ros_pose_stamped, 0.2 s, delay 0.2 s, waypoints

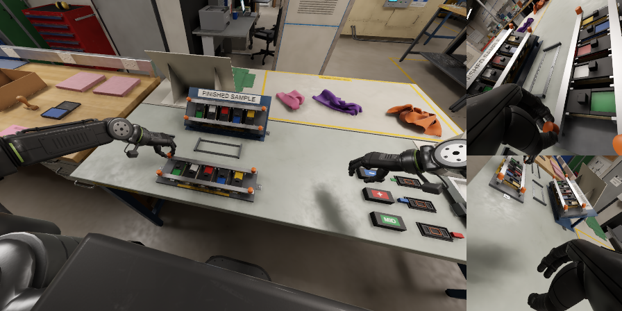R 472 -328 981, 0 0 -100, 50 87 0, 30, tips 12 18 105, 20 61 105, 5 61 105, -9 34 56, -18 33 50. L 452 356 933, 1 0 -100, -71 70 -1, 10, tips 13 -26 104, 20 -48 105, 4 -48 105, -9 -36 47, -19 -35 43. Base. Camera 125 16 1427, 60 14 -79, 22 -97 0
right_pose: {position: {x: 0.4724, y: -0.3275, z: 0.9811}, orientation: {x: -0.259, y: -0.966, z: 0.000, w: 0.002}}
right_gripper: {position: 0.0299}
right_thumb: {thumb_x: 0.0121, thumb_y: 0.0181, thumb_z: 0.1046}
right_index: {index_x: 0.0198, index_y: 0.0607, index_z: 0.1051}
right_middle: {middle_x: 0.0052, middle_y: 0.0605, middle_z: 0.1052}
right_ring: {ring_x: -0.0087, ring_y: 0.0336, ring_z: 0.0557}
right_little: {little_x: -0.0182, little_y: 0.0330, little_z: 0.0503}
left_pose: {position: {x: 0.4519, y: 0.3561, z: 0.9325}, orientation: {x: -0.388, y: 0.922, z: -0.003, w: 0.003}}
left_gripper: {position: 0.0096}
left_thumb: {thumb_x: 0.0127, thumb_y: -0.0260, thumb_z: 0.1039}
left_index: {index_x: 0.0196, index_y: -0.0483, index_z: 0.1048}
left_middle: {middle_x: 0.0044, middle_y: -0.0480, middle_z: 0.1047}
left_ring: {ring_x: -0.0089, ring_y: -0.0356, ring_z: 0.0473}
left_little: {little_x: -0.0185, little_y: -0.0353, little_z: 0.0430}
base: {forward: 0.0000, left: 0.0000, turn_left: 0.000}

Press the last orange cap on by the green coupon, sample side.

right_pose: {position: {x: 0.4722, y: -0.3272, z: 0.9817}, orientation: {x: -0.259, y: -0.966, z: 0.001, w: 0.000}}
right_thumb: {thumb_x: 0.0121, thumb_y: 0.0182, thumb_z: 0.1046}
right_index: {index_x: 0.0206, index_y: 0.0611, index_z: 0.1056}
right_middle: {middle_x: 0.0050, middle_y: 0.0609, middle_z: 0.1052}
right_ring: {ring_x: -0.0087, ring_y: 0.0335, ring_z: 0.0556}
right_little: {little_x: -0.0180, little_y: 0.0330, little_z: 0.0503}
left_pose: {position: {x: 0.4519, y: 0.3567, z: 0.9342}, orientation: {x: -0.388, y: 0.922, z: 0.002, w: 0.000}}
left_gripper: {position: 0.0128}
left_thumb: {thumb_x: 0.0126, thumb_y: -0.0243, thumb_z: 0.1043}
left_index: {index_x: 0.0196, index_y: -0.0509, index_z: 0.1053}
left_middle: {middle_x: 0.0044, middle_y: -0.0505, middle_z: 0.1053}
left_ring: {ring_x: -0.0091, ring_y: -0.0358, ring_z: 0.0473}
left_little: {little_x: -0.0180, little_y: -0.0346, little_z: 0.0428}
base: {forward: 0.0000, left: -0.0009, turn_left: 0.000}
